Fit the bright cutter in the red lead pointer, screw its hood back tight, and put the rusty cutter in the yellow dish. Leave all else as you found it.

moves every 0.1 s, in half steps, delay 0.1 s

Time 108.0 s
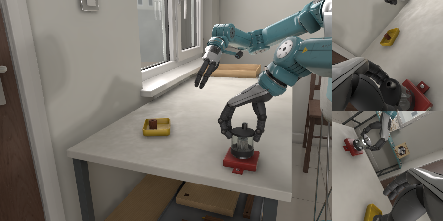C518 R525550475458590491473479406044t515517624i521576625m504577625e597523555 L542568407498600497586500449049t514486624i521422625m504422625e586511326

L502500499500520500500
L502502499500540500500
L503502501500560500500
L503502501500572500500t504472494e497460492
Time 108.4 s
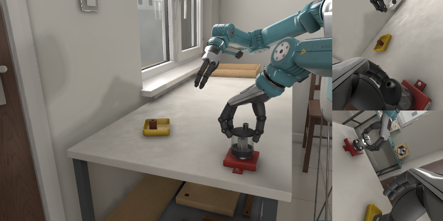C518 R525550475458590491473478406044t515517624i521576625m504577625e597523555 L542568407498600497569499427049t514486624i521422625m504422625e587508324

L502502499500574500500
L502502499500576500500
L502502499500578500500
L502502499500578500500
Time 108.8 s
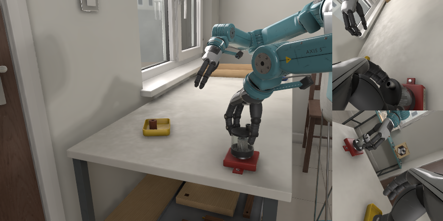C518 R525550475458590491473479406044t515517624i521576625m504577625e597523555 L542569407497600499519499402049t515486624i520422625m504422625e584503326

L504502499500586500500
L504502499500596500500
L504502499500602500500
L504502499500602500500e450506575
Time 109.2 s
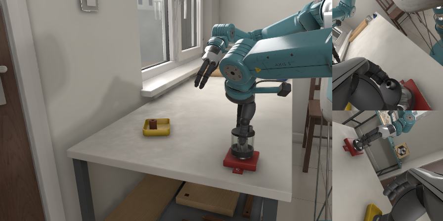C518 R525550475458590491473479406044t515517624i521576625m504577625e597523555 L542569407497600501453500412049t515486624i520422625m504422625e577508336

L504502499499602498500
L504502499500602500500
L503502497500604500500e463486586
L501502497498604501500t502471494m501509498
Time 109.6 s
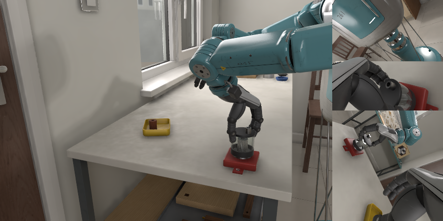C518 R525550475458590491473479406044t515517624i521576625m504577625e597523555 L543569407499600504405500469049t515487624i520423625m504423625e567507353

L501502497496602501500
L501502497498602501500e484488563
L501502497498604501500e485472554
L499502498498602501500e490464544
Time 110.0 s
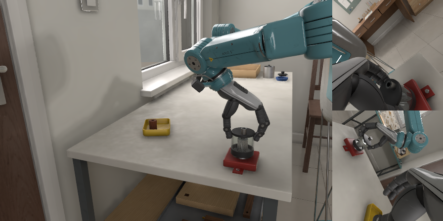C518 R525550475458591491473479406044t515517624i521576625m504577625e597524555 L543569407502600504410500543049t515487624i521423625m505423625e563503367

L499502498498590501500
L499502498499570503500
L499502498499544503500
hold
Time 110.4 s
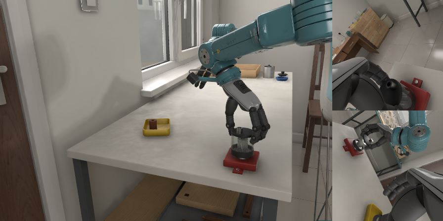C518 R525550475458590491473479406044t515517624i521576625m504577625e597523555 L543569406503600502443500582049t516487624i521423625m505423625e563499371

hold
L500502500t500473495i499516497m500508498
L500502500499500503500t500488499i500507499m500503499
L502502499497498503500t500501500i500499500m500499500
L501502502497496503500t500501500
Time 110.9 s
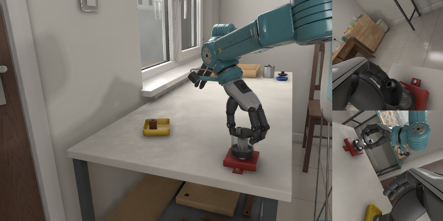C518 R525550475458590491473479406044t515517624i521576625m504577625e597523555 L543569406502600501444500583051t516489624i521422625m504423625e563499371

L501502502497490503500t500501500i500498500m500498500
L500502500499478503500t500501500i500498500m500498500
L500500500499454503500t500503500i500496500m500496500e501504496
L500500500501430502500t500505500i500494500m500493500
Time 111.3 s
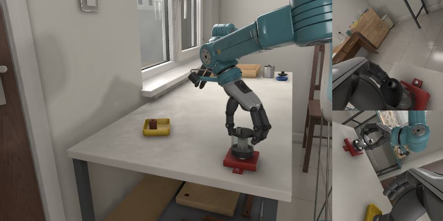C518 R525550475458590491473479406044t515517624i521576625m504577625e597523555 L543569407500600500429500571057t516491624i521419625m505420625e563500371

L497500499500410500500t500503500i500496500
L499500498500398500500t499500500i500498500e504514464
L500500500500394500500
L500500500500392500500t500499500
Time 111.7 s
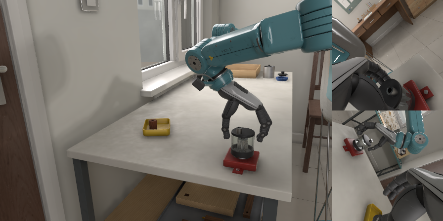C518 R525550475458590491474478406044t515517624i521576625m504577625e597523555 L543569407500600499400500506063t515493624i521415625m505414625e564503363

L499500498502392499500t500499500e522506420
L497498499502392499500
L499498498500394500500
L500500500500394500500e545494407
